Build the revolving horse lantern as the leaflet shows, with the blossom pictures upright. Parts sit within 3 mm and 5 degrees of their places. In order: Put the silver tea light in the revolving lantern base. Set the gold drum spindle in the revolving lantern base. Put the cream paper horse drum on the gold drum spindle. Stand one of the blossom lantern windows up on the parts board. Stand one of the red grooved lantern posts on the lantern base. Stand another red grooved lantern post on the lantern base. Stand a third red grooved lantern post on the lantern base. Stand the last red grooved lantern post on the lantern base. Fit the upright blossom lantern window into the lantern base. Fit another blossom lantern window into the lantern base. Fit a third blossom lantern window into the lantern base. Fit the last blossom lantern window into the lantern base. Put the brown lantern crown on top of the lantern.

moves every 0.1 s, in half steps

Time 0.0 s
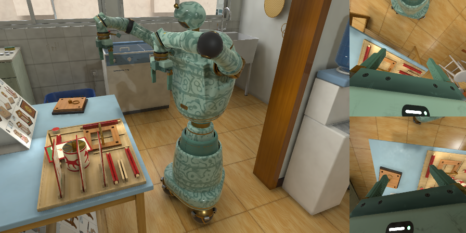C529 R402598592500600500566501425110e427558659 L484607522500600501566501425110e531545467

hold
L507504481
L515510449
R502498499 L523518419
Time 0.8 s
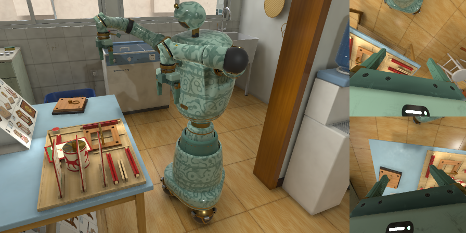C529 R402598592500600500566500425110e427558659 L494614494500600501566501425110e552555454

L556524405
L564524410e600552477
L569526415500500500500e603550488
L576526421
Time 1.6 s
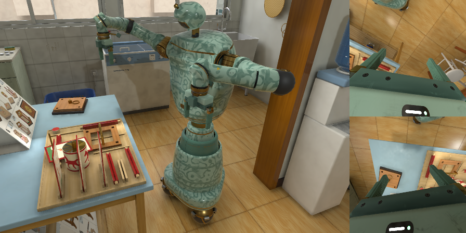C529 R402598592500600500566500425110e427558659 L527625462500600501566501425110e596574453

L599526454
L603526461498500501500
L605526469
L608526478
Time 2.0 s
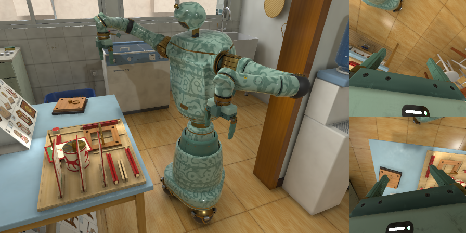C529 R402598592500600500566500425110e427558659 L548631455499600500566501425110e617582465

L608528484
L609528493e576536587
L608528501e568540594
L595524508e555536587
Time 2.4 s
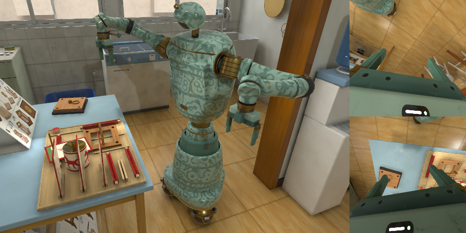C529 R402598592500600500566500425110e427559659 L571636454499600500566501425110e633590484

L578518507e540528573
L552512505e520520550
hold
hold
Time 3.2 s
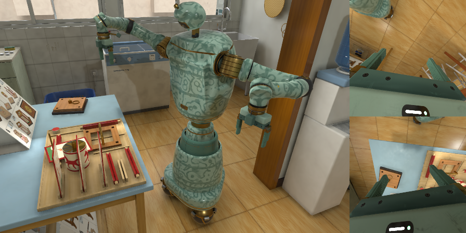C529 R402598593500600500566500425110e427558659 L580638455500600500566500425110e639594495

B508507489
B512510484
B515513479
B519516475
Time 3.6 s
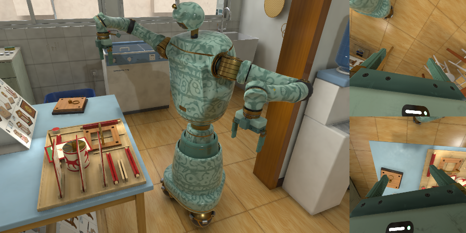C529 R402598593500600500562500421110e429558658 L572639446500600500562500421110e634594485

B523519470
B526522466
B529524463
B531525460
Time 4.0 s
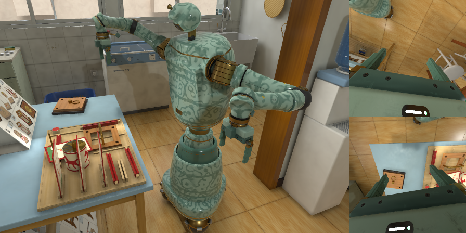C529 R400598593500600500554500416110e434559656 L555639429500600500554500416110e621594463

B533526457
B534528455
B535529454
B536529454
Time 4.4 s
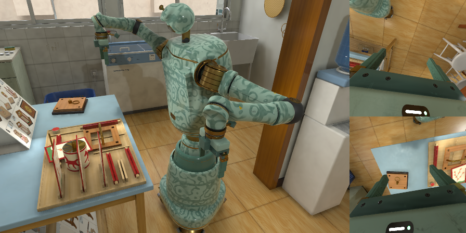C529 R399598593500600500542500409110e441559651 L530639411500600500542500409110e601594436

B536528454
B535528455
B533527457
B531526459
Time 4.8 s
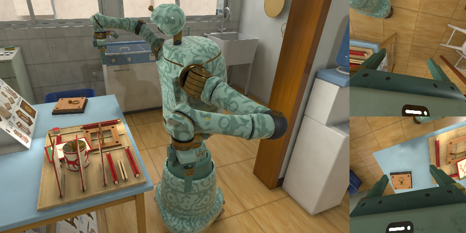C529 R397598594500600500530500405110e446559646 L504639396500600500530500405110e577594412

B529524461
B527522465
B524520469
B521517473
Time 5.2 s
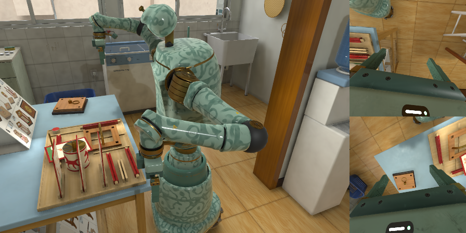C529 R396598595500600500520500402110e450559641 L482639388500600500520500402110e556594395

B517514477
B513511482
B509508488
B506505493
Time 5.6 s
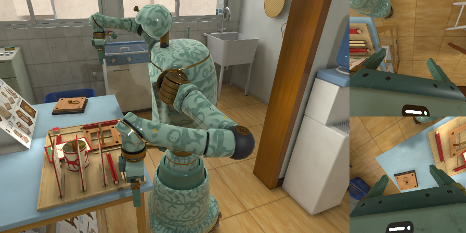C529 R396598595500600500516500401110e452558639 L472639384500600500516500401110e544594387

hold
hold
hold
hold
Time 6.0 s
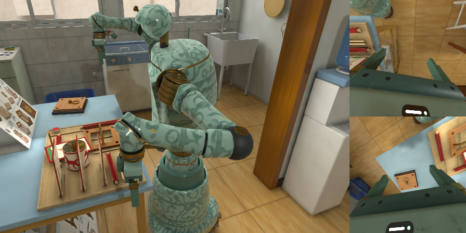C529 R396598595500600500515500401110e452558639 L472638384500600500515500401110e543594386

hold
hold
R500500500
R495500497499502503500
R490500495499506504500
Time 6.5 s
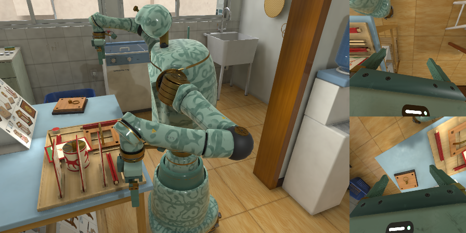C529 R395598595499600500514500401110e452558639 L472639384500600500515500401110e543594386

R483500493498508507500
R474500490497510509500
R466502486495512512500e491490492
R459502482496514514500e490482488
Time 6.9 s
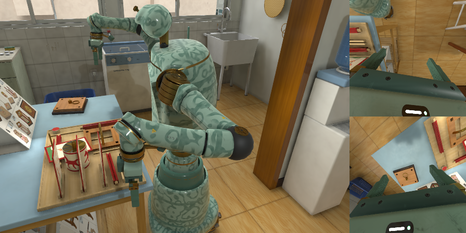C529 R389598592492600498507499400110e450557638 L472639384500600500515500401110e543594386

R450500480495516516500e486486488
R440498477492516521500e486490490
R431496476491516526500e486488488
R424494474491514530500e483488485
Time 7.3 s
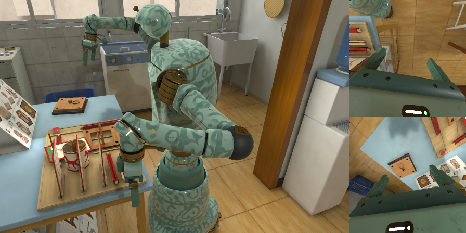C529 R376598587477597495496494400110e447554634 L472639384500600500515500401110e543594386

R415490470490512535500e480490483
R407486465489510539500e477490482
R401478460488506542500e477488480
R400472456487502546500e476488478
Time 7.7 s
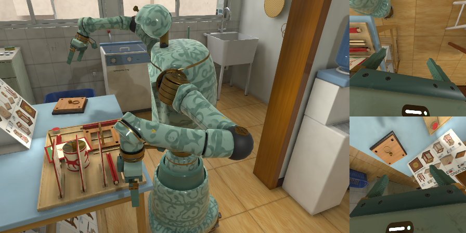C529 R356595579452587489493484402110e442551630 L472639384500600500515500401110e543594386

R400466448486498549500e474492477
R403458439487490550500e473492475
R408450429487484552500e472490471
R419446417485476553500e469492468
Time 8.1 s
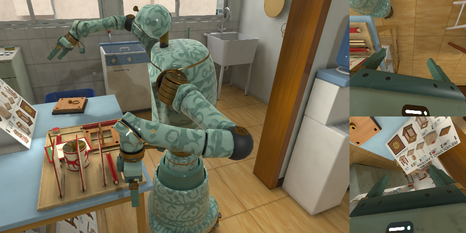C529 R336586566426564477508474404110e435549624 L472639384500600500515500401110e543594386

R432444404485468553500e469496468
R449448392487462550500e468498466
R469450382488454548500e468500464
R485450375489448545500e464504461
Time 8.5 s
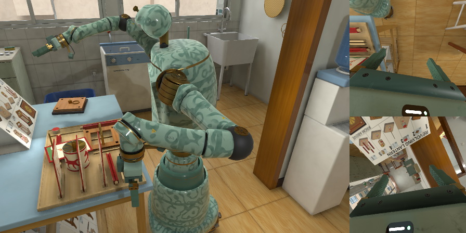C529 R327576542421534450544474414110e428547616 L472639384500600500515500401110e543594386

R502452375495444544500
R512458385500444540500e467504456
R518468400506446534500e467508456
R525486412513448527500e470510457
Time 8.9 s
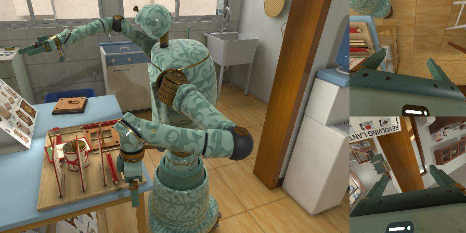C529 R329569519440517422578492438110e422548606 L472639384500600500515500401110e543594386

R531506425519452521500e472510459
R536524434523454514500e474510458
R537540446530456507500e475508455
R537556459536460501500e480506456
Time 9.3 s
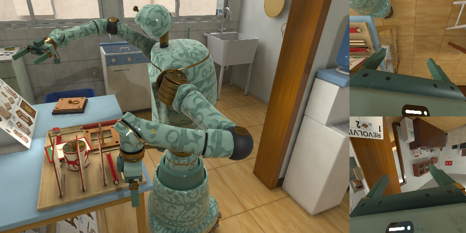C529 R337575506466528410594508467110e416549597 L472639384500600500515500401110e543594386

R533566473541466497500e480508456
R529572485542470493500e482512457
R523574499543476490500e482512457
R518574511547482489500e486514462
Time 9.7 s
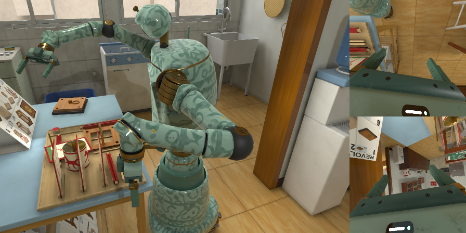C529 R342590504486556418599510490110e412552588 L472639384500600500515500401110e543594386

R513570521547488489500e490508461
R507566527545494490500e488510462
R504556532545498490500e490508463
R501550535543502490500e492512469
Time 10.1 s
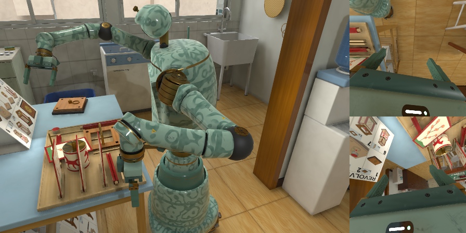C529 R344604510494580440600504496110e410554581 L472639384500600500515500401110e543594386

R499542538539504492500e493510471
R497534537536506493500e494510475
R498528534532508494500e492508475
R497522530528508495500e497504476
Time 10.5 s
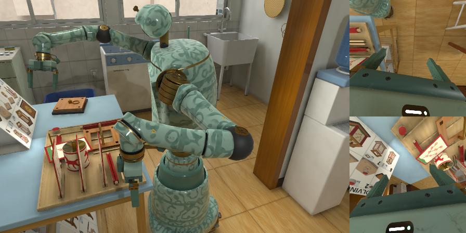C529 R343611517496592462600501491110e408556575 L472639384500600500515500401110e543594386

R498516528524508497500e496504480
R497510524520506496500
R499508517514506498500
R500504513510504499500
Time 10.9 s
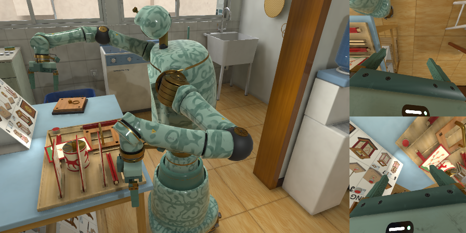C529 R342614521497596474599500487110e408557572 L472639384500600500515500401110e543595386

R501502508506502500500e499506496 Le499500498
hold
hold
hold
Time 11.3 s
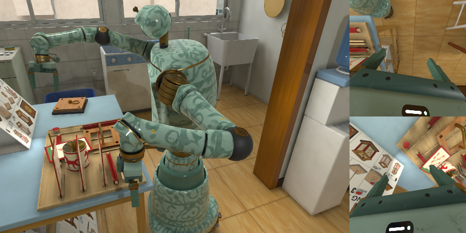C529 R342614522497597476599500486110e408558571 L472639384500600500515500401110e543595386

hold
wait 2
R501542502502502499460
R501586502502502499460
R501608502500500500460
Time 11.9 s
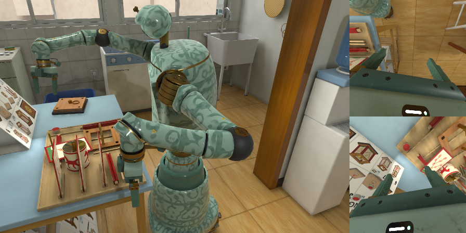C529 R342623522497597477599500486071e407562572 L472639384500600500515500401110e543595386

R501606502498500501483
R503604501
R503602501501500502500
R503592501
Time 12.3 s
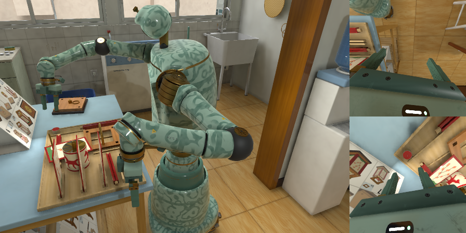C529 R342645522497597476599500486054e404573573 L472639384500600500515500401110e543595386

R500580500
R500562500
R502546499
R501526502
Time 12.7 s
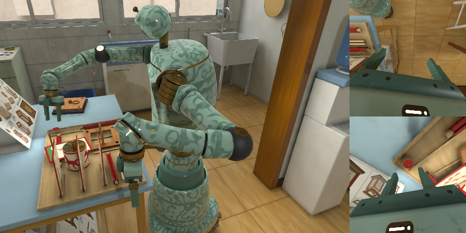C529 R342659522496597476599500486054e404582571 L472639384500600500515500401110e543595386

R501514502
hold
R500502500
hold
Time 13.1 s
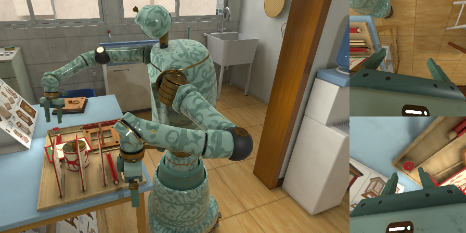C529 R342661522496597476599500486054e404583571 L472639384500600500515500401110e543595386

hold
hold
R504504492
R506510487499500498500
R507520489
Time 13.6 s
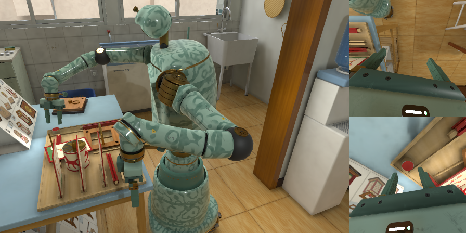C529 R343662521497597476599500486054e404584570 L472639384500600500515500401110e543595386

R503526497
R500532500
R501536502
R502534499
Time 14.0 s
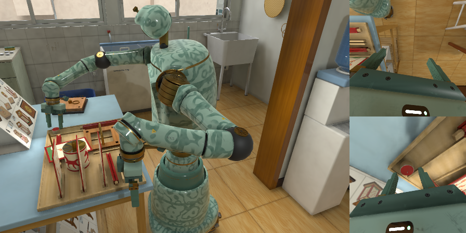C529 R343669521497597476599499486054e404589568 L472639384500600500515500401110e543595386

R502526499
R500512500
hold
hold
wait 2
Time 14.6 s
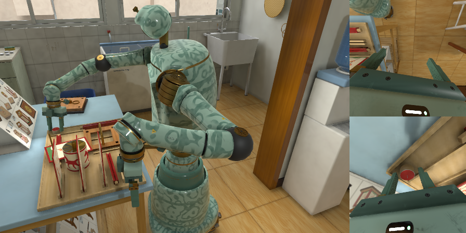C529 R343672521497597476599499486054e404592566 L472639384500600500515500401110e543595386

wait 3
R500498500500500500460
R500498500500500500460
R500498500500500500460
R501500502500500500490
R501500502500500500490
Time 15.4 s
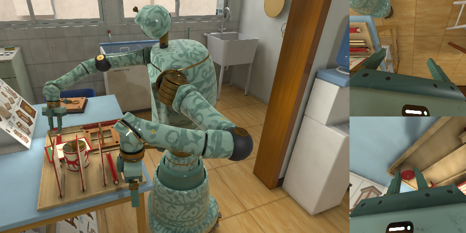C529 R343672521497597476599499486036e404592566 L472639384500600500515500401110e543595386

R500498500500500500490
hold
R502500499
hold
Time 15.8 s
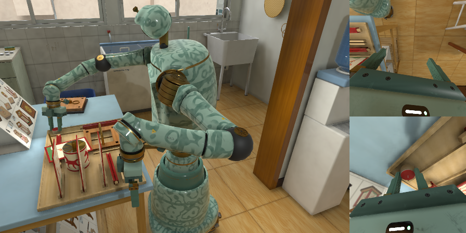C529 R343672521497597476599499486036e404592566 L472639384500600500515500401110e543595386

hold
hold
R500486500
R501474502
R501462508501502502500
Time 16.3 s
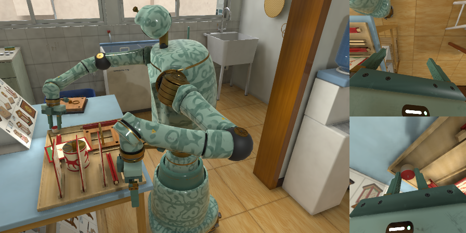C529 R343669521497597476599499485036e404590567 L472639384500600500515500401110e543595386

R502460518500504500500
R499464544500510500500
R500472571502518499500
R499472595502524499500
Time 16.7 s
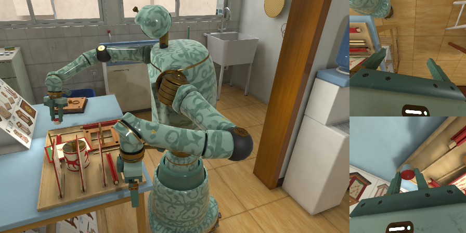C529 R343662532494597478597500476036e404582577 L472639384500600500515500401110e543595386

R500472607499528498500
R500474613499528498500
R498478614502528499500e525484578
R498482614502528499500
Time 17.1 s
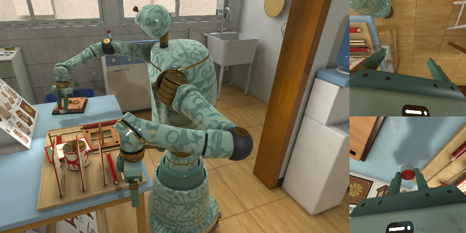C529 R342657555490597479590500456036e408577595 L472639384500600500515500401110e543595386

R499486616500530500500
R497490616500530500500e532506567
R497492614500530500500e531508559
R497496616501530502500
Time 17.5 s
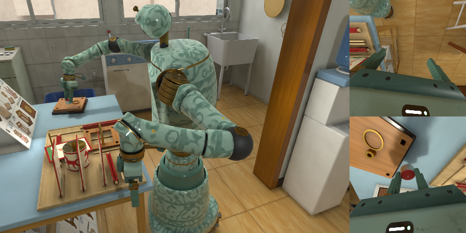C529 R341655580485597482578500438036e414577609 L472639384500600500515500401110e543595386

R498498612499528503500
R498502599498524501500
R499506582498522501500
R499514557501516502500
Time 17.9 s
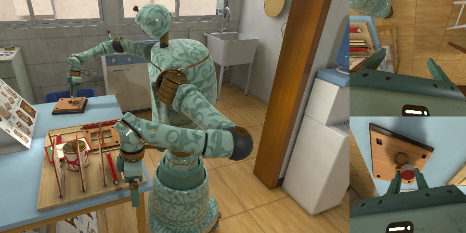C529 R340656600481597483566500425036e419579616 L472639384500600500515500401110e543595386

R499518536501508502500
R499520517500504500500
R500520506
R500514500
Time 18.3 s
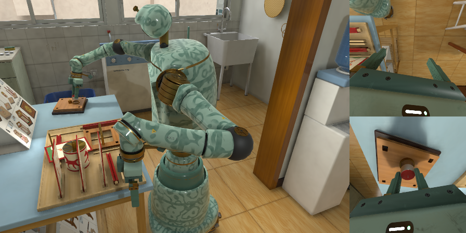C529 R340660603481597484564500423036e419582617 L472639384500600500515500401110e543595386

R500508500
hold
R502500499
hold
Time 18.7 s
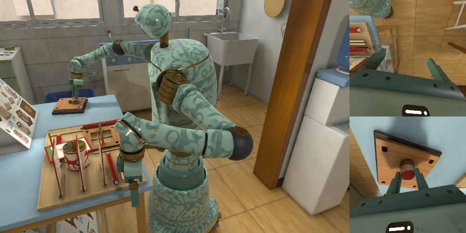C529 R340661603481597484564500423036e419583616 L472639384500600500515500401110e543595386

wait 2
R500500500
R500504500
R499508498
R500510500
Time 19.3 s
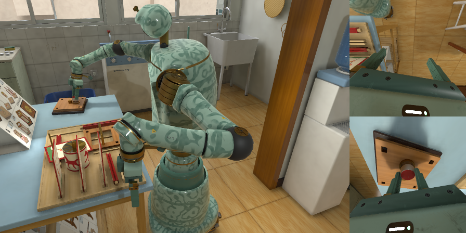C529 R340662603481597484564500423036e419583616 L472639384500600500515500401110e543595386

R500510500
R500508500
R500508500
R502508499
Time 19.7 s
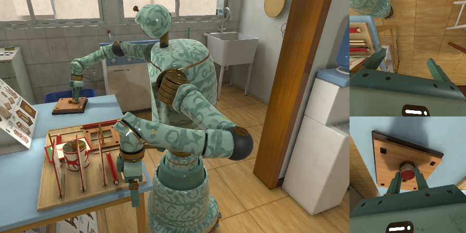C529 R340664603481597484564500423036e418585615 L472639384500600500515500401110e543595386

R502508499
R500508500
R500508500
R500510500
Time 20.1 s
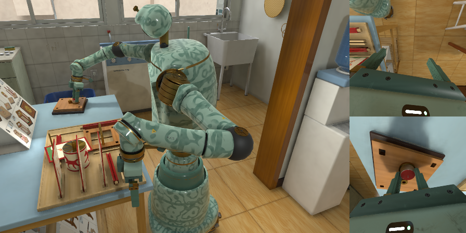C529 R340666602481597484564500423036e418586615 L472639384500600500515500401110e543595386

R501506502
hold
hold
R501504502502500499514
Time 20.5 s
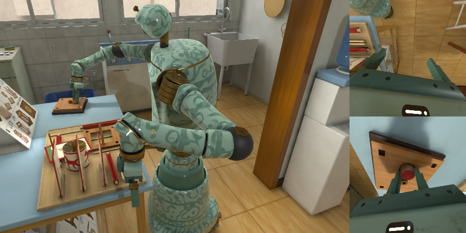C529 R340667603481597484564500423041e418586615 L472639384500600500515500401110e543595386

hold
R500500500
hold
hold
hold
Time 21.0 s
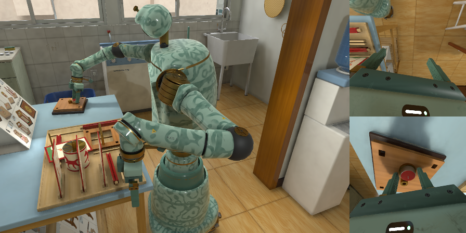C529 R340667603481597484564500423050e418586615 L472639384500600500515500401110e543595386

R503468495
R507438481498496501500
R514430445498490501500
R521444407497482499500
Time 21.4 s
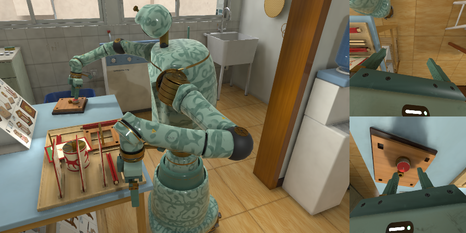C529 R341658598481597483567500426050e420580617 L472638384500600500515500401110e543595386

R524454385495478497500
R527460380495478497500e490466482
R529462380496478499500e488464476
R529460380494476500500
